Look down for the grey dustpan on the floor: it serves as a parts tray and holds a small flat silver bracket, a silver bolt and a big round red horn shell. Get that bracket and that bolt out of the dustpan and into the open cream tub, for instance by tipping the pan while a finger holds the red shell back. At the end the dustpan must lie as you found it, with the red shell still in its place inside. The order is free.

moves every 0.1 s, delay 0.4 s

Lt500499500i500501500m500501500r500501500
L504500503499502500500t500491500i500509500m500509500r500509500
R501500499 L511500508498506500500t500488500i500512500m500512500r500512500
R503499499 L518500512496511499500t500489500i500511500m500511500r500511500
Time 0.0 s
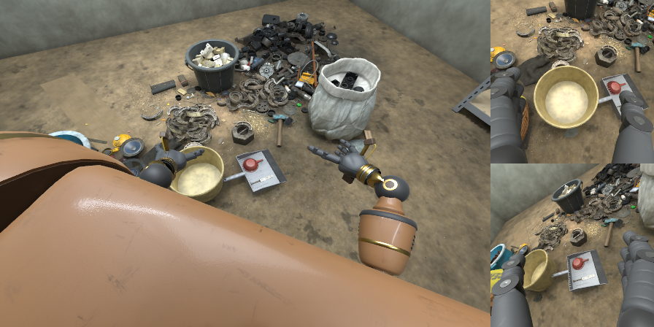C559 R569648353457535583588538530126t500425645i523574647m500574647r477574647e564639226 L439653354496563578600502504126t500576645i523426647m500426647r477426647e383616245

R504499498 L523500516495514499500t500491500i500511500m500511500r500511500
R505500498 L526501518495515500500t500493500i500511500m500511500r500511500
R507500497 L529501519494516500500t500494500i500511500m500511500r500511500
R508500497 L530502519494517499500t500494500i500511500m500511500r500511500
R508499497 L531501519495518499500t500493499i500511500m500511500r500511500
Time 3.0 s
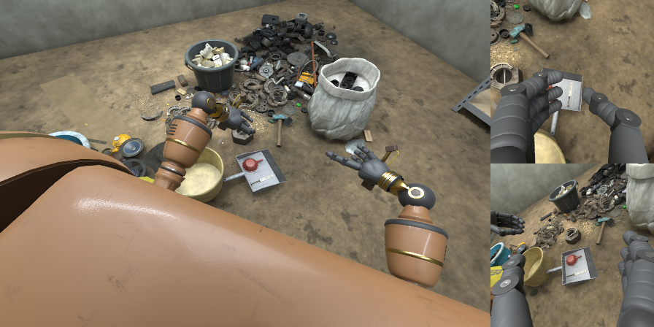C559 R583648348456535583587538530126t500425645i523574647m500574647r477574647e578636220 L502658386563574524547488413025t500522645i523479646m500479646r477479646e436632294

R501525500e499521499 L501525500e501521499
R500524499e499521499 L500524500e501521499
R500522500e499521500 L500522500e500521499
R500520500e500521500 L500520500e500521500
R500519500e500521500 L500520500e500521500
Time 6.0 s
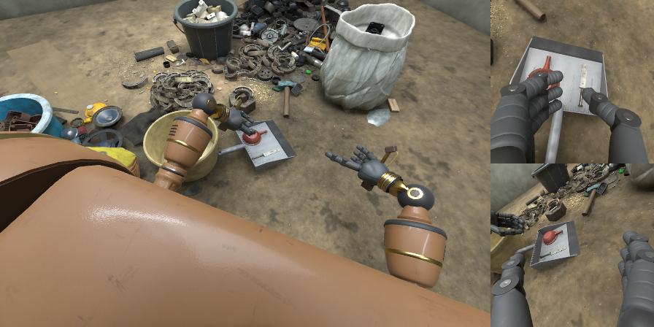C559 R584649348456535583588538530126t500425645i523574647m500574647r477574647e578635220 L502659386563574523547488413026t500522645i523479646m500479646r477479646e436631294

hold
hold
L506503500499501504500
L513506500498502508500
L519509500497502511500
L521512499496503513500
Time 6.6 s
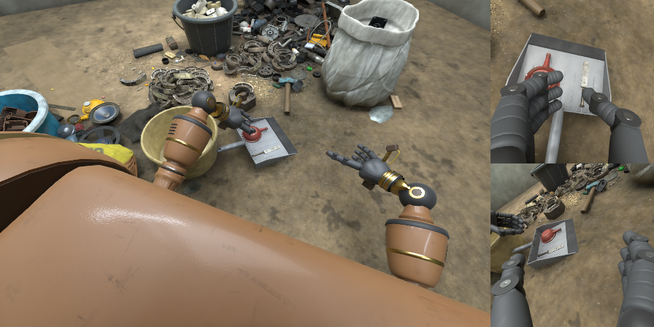C559 R584648348456535583588538530126t500425645i523574647m500574647r477574647e579636220 L502657386563574524547488413026t500522645i523479646m500479646r477479646e436632294

L523512499496503515500
L524513499495503516500
L524514499495503516500
L522515499495503516500
L520516498495503516500
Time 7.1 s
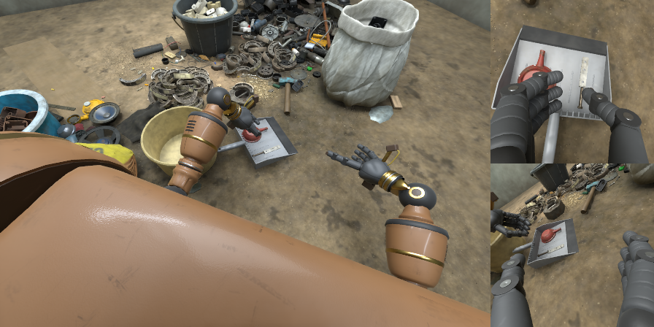C559 R584648348456535583588538530126t500425645i523574647m500574647r477574647e579636220 L509661386551584518545491411026t500522645i523479646m500479646r477479646e450631297

L519516498496502515500
L516515498497502514500
L513514498497502512500
L510512499498501510500
L507510499498501508500
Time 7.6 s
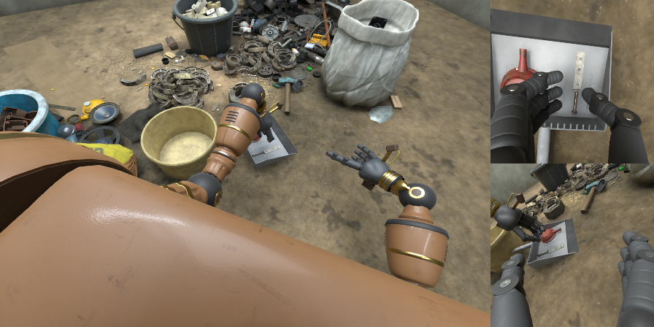C559 R584648348456535583588538530126t500425645i523574647m500574647r477574647e579636220 L521670385525597507542495409026t500522645i523479646m500479646r477479646e472623303

L505507498499501506500
L502504499500500504500
L501502500
hold
hold
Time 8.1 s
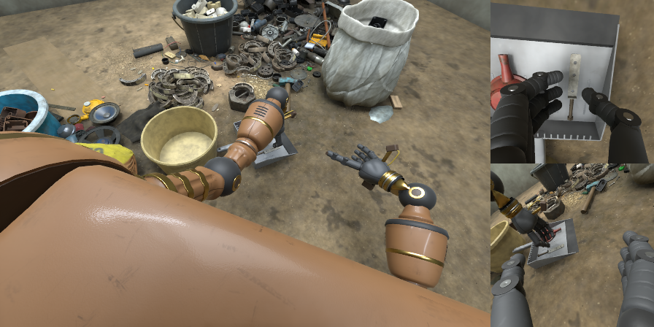C559 R584648348456535583588538530126t500425645i523574647m500574647r477574647e579636220 L527678384504600501540499408026t500522645i523479646m500479646r477479646e483613309

hold
L500501499
L500503499
L500505500499500500500
L500506501
L500505501
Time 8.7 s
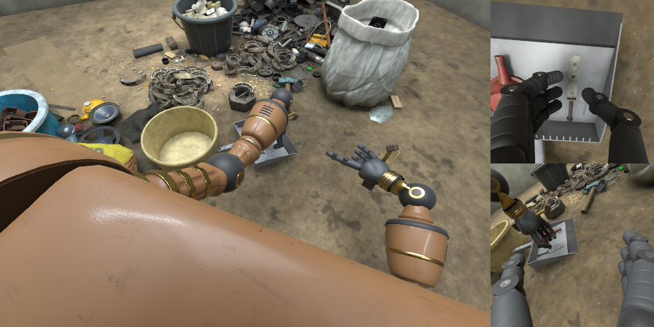C559 R584648348456535583588538530126t500425645i523574647m500574647r477574647e579636220 L528679384500600501540501408026t500522645i523479646m500479646r477479646e484612310

L500505500
L500505500500499500500
L499505500
L499505500
L500505500
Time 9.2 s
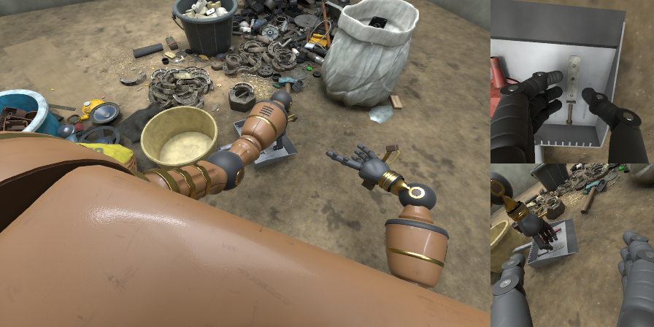C559 R584648348456535583588538530126t500425645i523574647m500574647r477574647e579636220 L528682384500600500540500408026t500522645i523479646m500479646r477479646e484611311

L500505500
L500505500
L500505500
L500505500
L500505500
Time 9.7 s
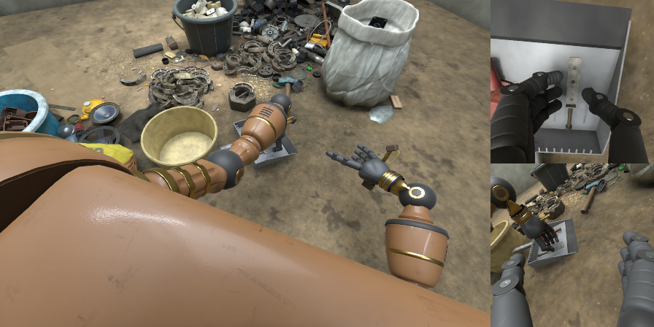C559 R584648348456535583588538530126t500425645i523574647m500574647r477574647e579636220 L527685384500600499541500409026t500522645i523479646m500479646r477479646e484610312

L500505500
L500505500
L500500500
hold
Lt500501500
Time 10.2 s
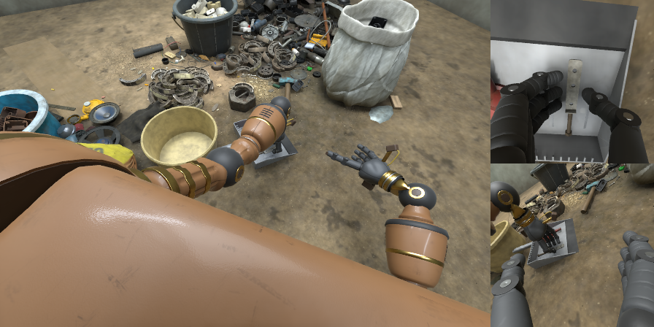C559 R584648348456535583588538530126t500425645i523574647m500574647r477574647e579636220 L528688384500600499541500409026t500522645i523479646m500479646r477479646e484610313

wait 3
Lt500496500i500503500m500503500r500503500
Lt500495500i500504500m500504500r500504500
hold
Lt500495500i500504500m500504500r500504500
Lt500495500i500504500m500504500r500504500
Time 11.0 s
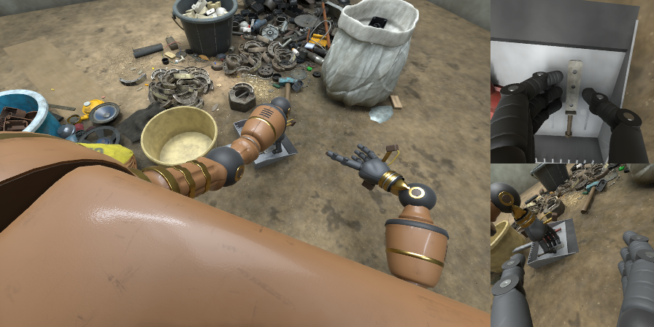C559 R584648348456535583588538530126t500425645i523574647m500574647r477574647e579636220 L528688384500600500541500409026t500523645i523479646m500479646r477479646e484609313

Lt500495500i500504500m500504500r500504500
Lt500495500i500504500m500504500r500504500
Lt500495500i500504500m500504500r500504500
Lt500495500i500504500m500504500r500504500
Lt500495500i500504500m500504500r500504500
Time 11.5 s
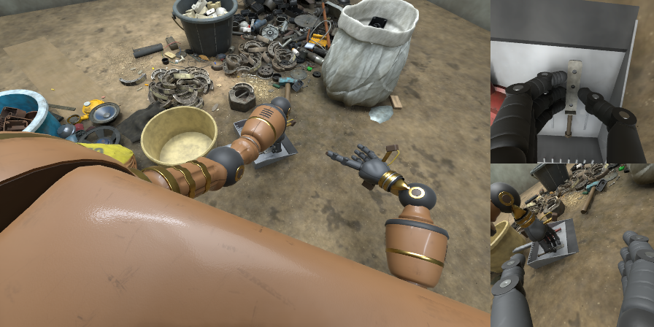C559 R584648348456535583588538530126t500425645i523574647m500574647r477574647e579636220 L528688384500600499540500409014t500516645i523485646m500485646r477485646e484609313

Lt500495500i500499500m500505500r500504500
R500500500 Lt500495500m500505500r500504500
R499500500 Lm500502500r500499500
Lt500496498i500503500m500502499r500502499
Lt500492496i500506499m500504498r500504498
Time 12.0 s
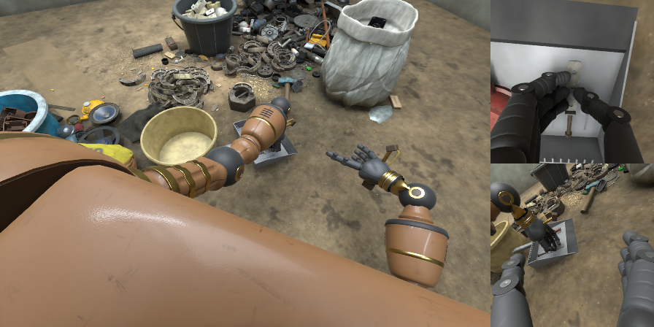C559 R584648348456535583588538530126t500425645i523574647m500574647r477574647e579636220 L528688384500600500541500409002t500510645i523489646m500490646r477490646e484609313

Lt500488493i500508497m500507496r500507497
L499501499i500506498m500507497
L499497499
R501499500 L500490500
L501479500
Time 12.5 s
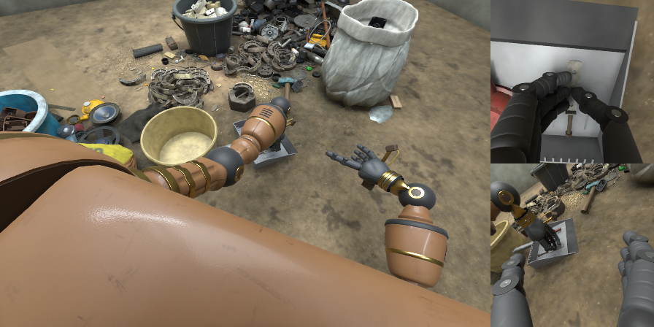C559 R583648348456535583587538530126t500425645i523574647m500574647r477574647e578636220 L527688384500600500541500409000t500508645i523490646m500490647r477490647e484610313

L501472500
R500500500 L500480500
hold
hold
hold
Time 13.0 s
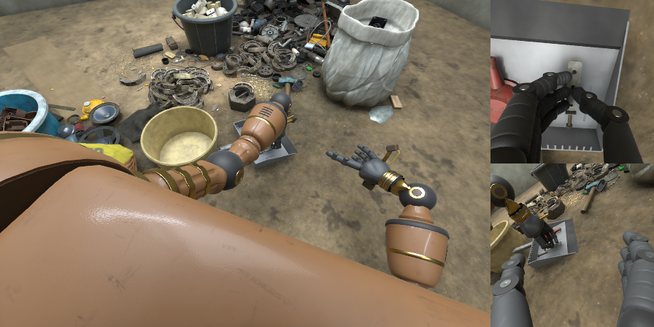C559 R584648348456535583587538530126t500425645i523574647m500574647r477574647e579636220 L527682384500600500541500409000t500508645i523490646m500490647r477490647e484611311

L499488500500498496500
L497477500501497491500
L492469500503496487500
L486466500503494485500
L482466500503494484500
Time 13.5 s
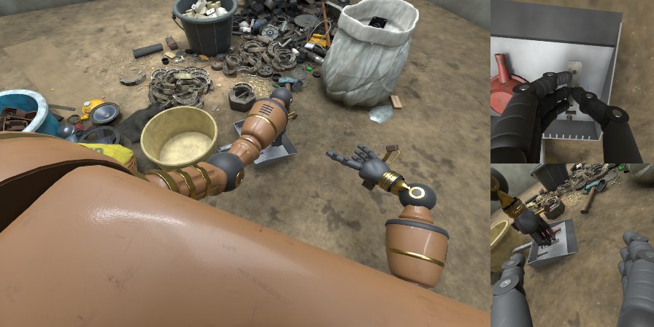C559 R584648347456535583588538530126t500425645i523574647m500574647r477574647e579636220 L527678384501600499541499409000t500508645i523490646m500490647r477490647e484612310

R500500500 L479469501504493484500
R500499500 L477471501505493484500
L475472501505493484500
R501500500 L469474500505492484500
L463475498505490485500
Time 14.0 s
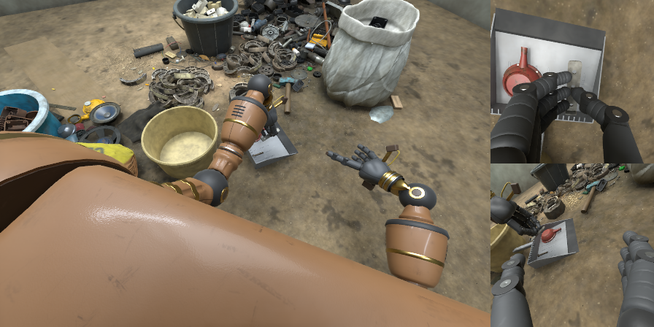C559 R584648348457535583588538530126t500425645i523574647m500574647r477574647e579636220 L521660384526596507549493413000t500508645i523490646m500490647r477490647e474622304

L456478496505489488500
R499499500 L450481494506489492500
L447486493506489497500
L447490492506489500500
L448493491506489503500
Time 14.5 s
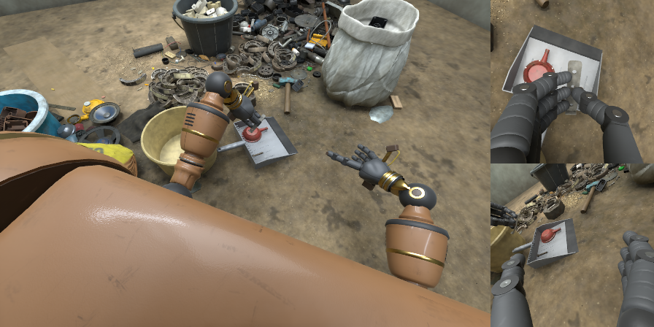C559 R584648348457535583588538530126t500425645i523574647m500574647r477574647e579636220 L505645384550584523560486421000t500508645i523490646m500490647r477490647e450631298

L448496491507489505500
L448499490507489506500
L448503490506489507500
L450510491505489506500
L452518493504490505500
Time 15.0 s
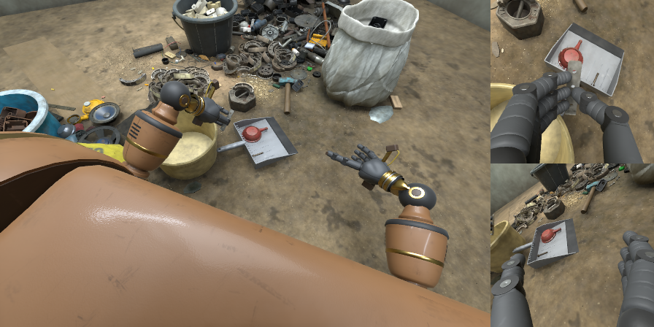C559 R584648348456535583588538530126t500425645i523574647m500574647r477574647e579636220 L476639380544579543575494434000t500508645i523490646m500490647r477490647e411628290

L458528494502492504500
L465536496500493503500
L472543499497494501500
L480547502495495500500
L487546503495497499500
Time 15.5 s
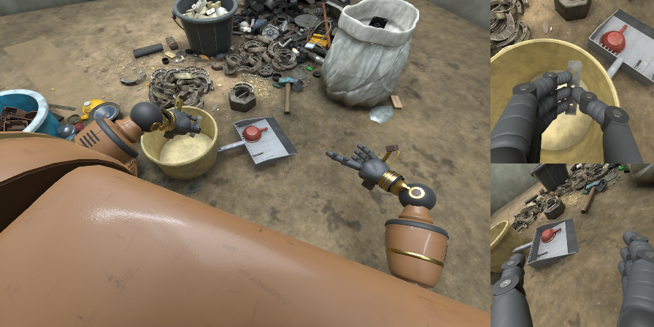C559 R584648348456535583587538530126t500425645i523574647m500574647r477574647e579636219 L448645376526578557586509450000t500508645i523490646m500491647r477490647e376606281

L493542503495498498500
L496535502494499498500
L499528502495499498500
L500519502497500499500
L501513502498500499500
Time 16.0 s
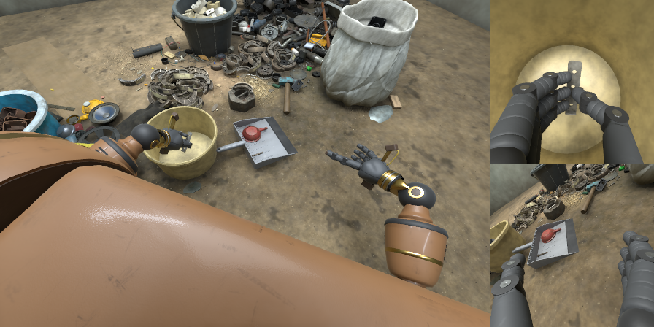C559 R583648348456535583587538530126t500425645i523574647m500574647r477574647e578637220 L436669376521582554590506457000t500508645i523490646m500490647r477490647e378610273

R501499499 L502506501
hold
R500500500 L500499500
hold
hold
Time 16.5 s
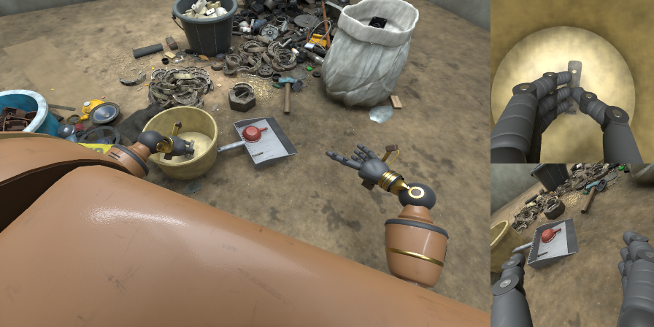C559 R583648348456535583588538530126t500425645i523574647m500574647r477574647e578636220 L436682377523585548591500458000t500508645i523490647m500490647r477490647e387618272

hold
Lt500492497i500501500m500503499r500502500
Lt500510504i500487504m500487504r500481505
Lt500534508i500450504m500471505r500441502
Lt500558504i500425493m500445502r500420490
Lt500553500i500431485m500456499r500427478
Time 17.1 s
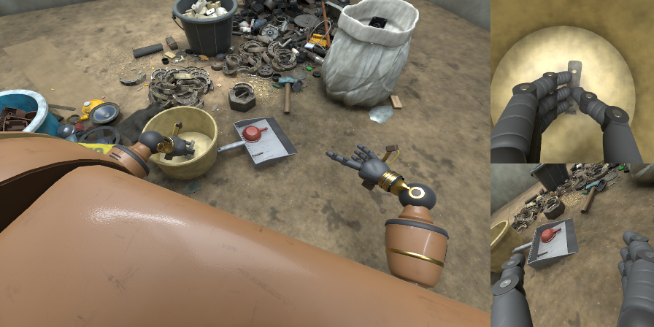C559 R584648348456535583588538530126t500425645i523574647m500574647r477574647e579636220 L436682377523585548591500458000t500508645i523490647m500490647r477490647e387619272

Lt500540494i500451479m500464494
Lt500524493m500481494r500481486
Li500487490
Lt500508497i500494495m500495499r500497497
L500493499501501501500t500496499m500508500
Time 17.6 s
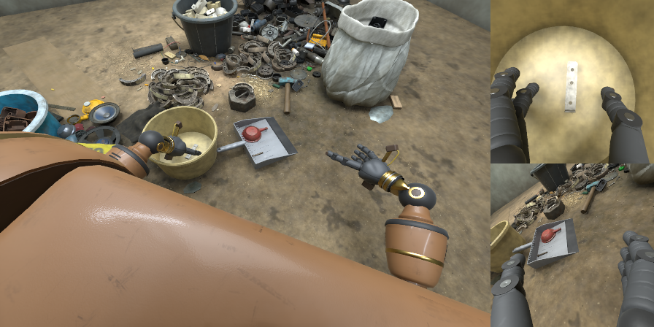C559 R584648348456535583588538530126t500425645i523574647m500574647r477574647e579636220 L436682377523585548591500458098t500557651i523417643m500441651r477409639e387619272

R500499500 L499481498503501502500t500490499m500513500
L500467497505502503500t500490499
L504458497507503504500t500491499m500510499
L508452498507505504500t500493500m500511500
L512450499506507504500t500493500m500512500
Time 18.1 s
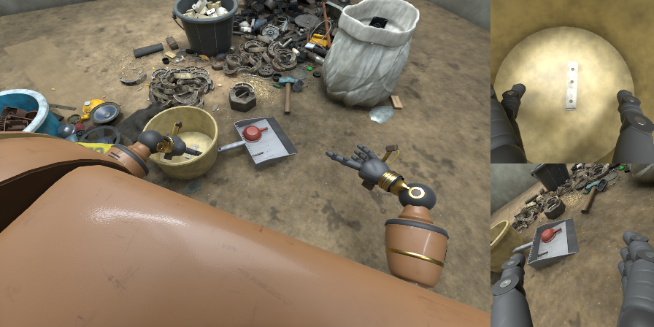C559 R583648348456535583588538530126t500425645i523574647m500574647r477574647e579636220 L436679377522584549590501457121t500571646i523397629m500432647r477400632e386618272

L518452500504509503500t500493500m500512500
L526456502502512502500t500493500m500512495
L532463505500514501500t500493499m500512490
L537472508498516500500t500492499m500513485
L542482510497517498500t500491498m500511488
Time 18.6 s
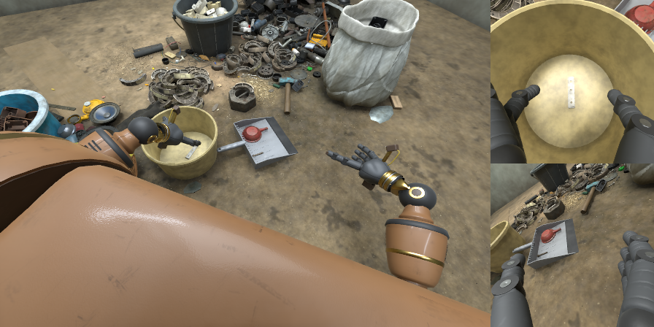C559 R584648348457535583588538530126t500425645i523574647m500574647r477574647e579636220 L440655376521580557585513450090t500558646i523397629m500450647r477401632e374604276

L544491512496518496500t500491495m500510493
L543497512495518496500t500490492m500510498
L543500511496517496500t500490489m500505500
L544503510497517497500t500488488m500505500
L544506509497518498500t500490491
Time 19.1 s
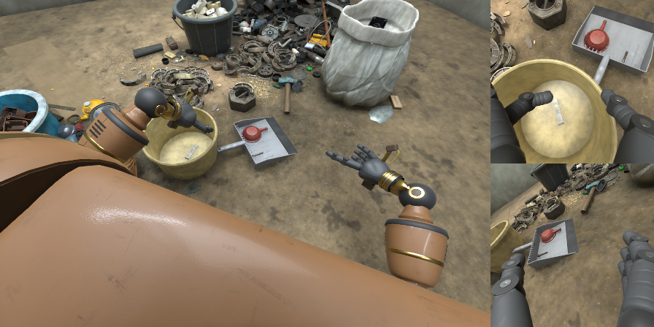C559 R584648348456535583588538530126t500425645i523574647m500574647r477574647e579636220 L460639379537580547568511427060t500548644i523397629m500470632r477401632e384612286

L542509508498518500500t500492495
L540512505500517503500t500494498
L537515502501517505500t500494500
L533518500501516508500m500502499
L528519498501515510500t500494499i500502502m500506498r500499499
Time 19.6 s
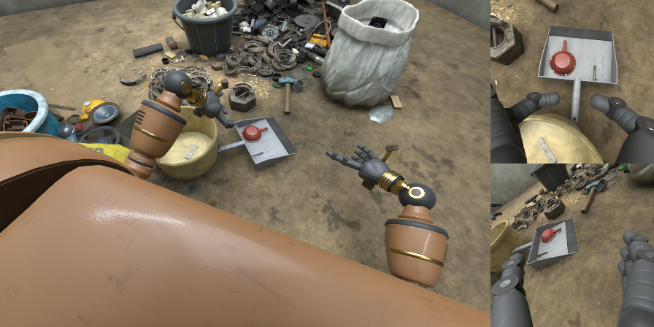C559 R584648348456535583588538530126t500425645i523574647m500574647r477574647e579636220 L485641384554581525539502408035t500531629i523397629m500478631r477401632e416627297

L524520495502514512500t500501500i500501500m500501500r500497497
L520522494503512513500t500498499i500501501m500504498r500498498
L517522493502511514500t500500501i500498498m500497501r500496496
L515523493502511514500r500497498
L514524494502512514500
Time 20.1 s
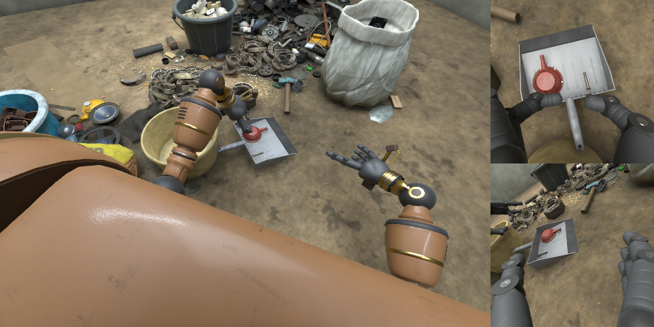C559 R584648348456535583588538530126t500425645i523574647m500574647r477574647e579636220 L503651384548587510508507401024t500523628i523398630m500481630r477401632e444628303

L513526494502511515500r500496496
L513527494502511515500
L511527496502510514500r500498498
L508525497502508513500
L506523497502507511500
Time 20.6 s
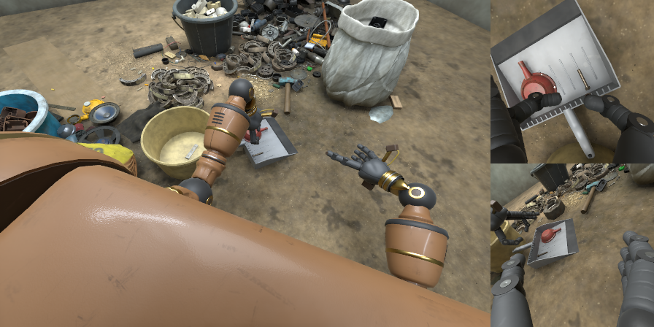C559 R584648348456535583588538530126t500425645i523574647m500574647r477574647e579636220 L511665381525597505484509402026t500523629i523399631m500479630r477400631e463627300

L505520498502505509500
L503515499501504507500
L502511499501503505500
L500507499501501503500
hold
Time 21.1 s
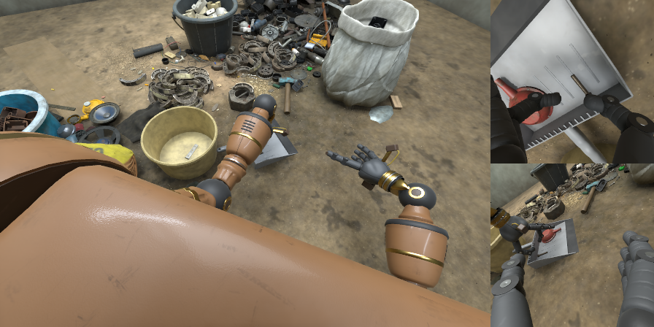C559 R584648348456535583588538530126t500425645i523574647m500574647r477574647e579636220 L516679378502600506466506406027t500523629i523399631m500479630r477397629e476624298

L500500500
hold
hold
L499504500501499501500
L498509500501498502500
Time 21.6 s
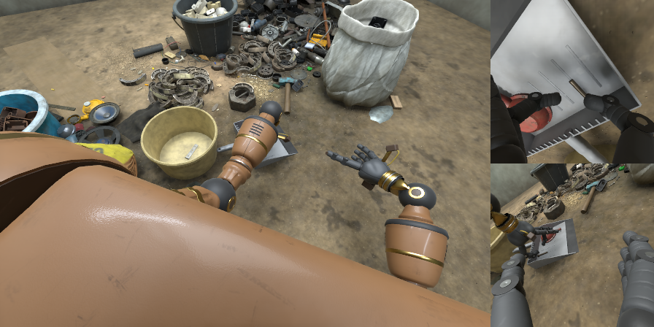C559 R584648348456535583588538530126t500425645i523574647m500574647r477574647e579636220 L516683378495600507462505407027t500523629i523399631m500479630r477397629e479623298

R500500500 L499513500501498502500
R500500501 L499514501501499502500
L498512500
L497509499
L497506499
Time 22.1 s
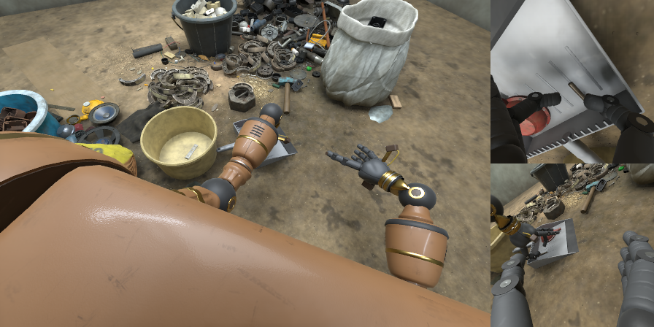C559 R583648348456535583587538530126t500425645i523574647m500574647r477574647e578636220 L516686378494599508464505407027t500523629i523399631m500479630r477397629e479623298

L497504499
L499502499
L501502499
hold
R500499500 L500500500
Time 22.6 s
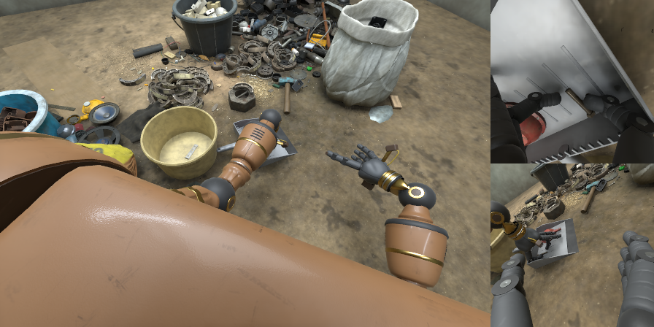C559 R584648348456535583587538530126t500425645i523574647m500574647r477574647e579636220 L514691378492599508464505407027t500523629i523399631m500479630r477397629e479623298

Lt500496500i500498498m500504500
Lt500495500m500505500
hold
Lt500496500i500498498m500505500
Lt500497500m500505500
Lt500497500m500505500
L500500500t500497500m500505500
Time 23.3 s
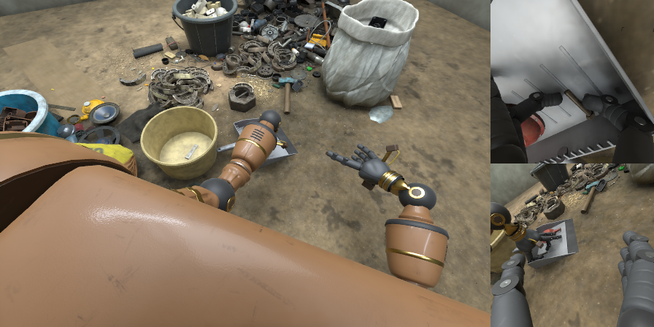C559 R584648348456535583588538530126t500425645i523574647m500574647r477574647e579636220 L514692378492599508464505407022t500521629i523399631m500481630r477397629e478623298

Lt500496500m500505500
Lt500496500m500505500
Lt500500499m500501499
Lt500499498i500499499m500503497r500503503
Lt500498497i500503502m500505496r500506505
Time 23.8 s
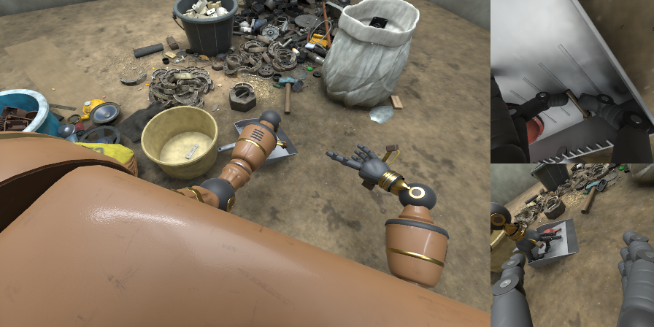C559 R584648348456535583588538530126t500425645i523574647m500574647r477574647e579636220 L514692378492599508464505407011t500516629i523400631m500488630r477397629e478623298

L501499500i500506505r500506505
L501495500t500496499i500506505m500506498r500506505
L499489500t500496499i500506504r500506505
L499478500498500498500i500505503r500507505
L500471500497500497500t500495498i500503502m500507497r500507505
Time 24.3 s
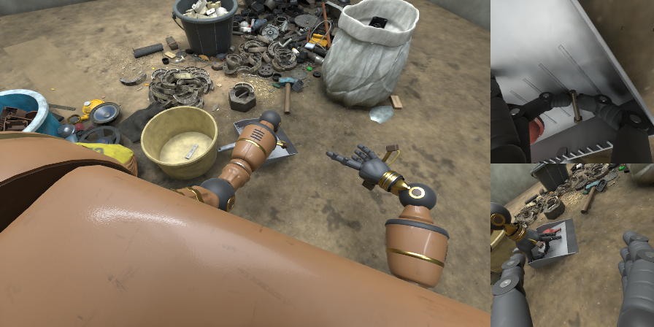C559 R584648348456535583588538530126t500425645i523574647m500574647r477574647e579636220 L514692378492599508464505407004t500514628i523402633m500492629r477399631e478623298

L500479501497500498500i500506503r500507504
Lt500495498i500506504r500507504
Lr500506503
Li500505502r500506503
L499497500500500499500i500501501m500508495r500506503
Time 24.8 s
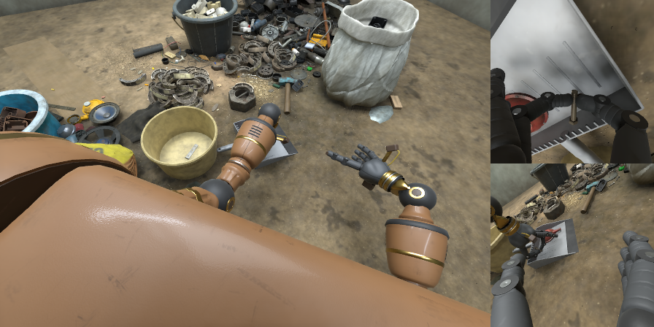C559 R584648348456535583588538530126t500425645i523574647m500574647r477574647e579636220 L514684378495600506464504407002t500513628i523410639m500493630r477409638e478623298

L498488500500500495500
L496477501500500491500i500501500r500504502
L492468504500500487500i500497498
L487464506501500484500
L483465507503500483500i500501500
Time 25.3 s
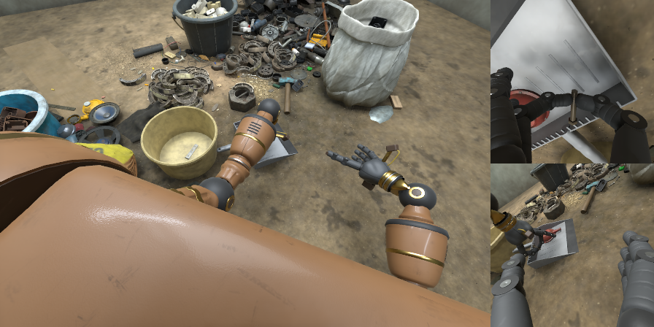C559 R584648348456535583588538530126t500425645i523574647m500574647r477574647e579636220 L514682378496600505464503407002t500513629i523417643m500493630r477418643e478623299

L481467508504500482500i500502501
R500500500 L478470509505500482500
R499500500 L474472511507500483500i500502501
L467473510508499484500
R500499501 L461474508510499487500
